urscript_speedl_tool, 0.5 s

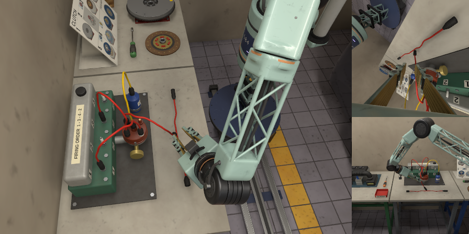R 25 827 456, -28 61 74, -75 34 -57, 33. Base. Camera 991, 0 84 54, 100 0 0

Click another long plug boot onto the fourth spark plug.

speedl(in_tool([0.091, 0.028, 0.140, -0.04, -0.14, 0.02]), a=5)
rq_move(208)
set_base([0.000, 0.000, 0.000])
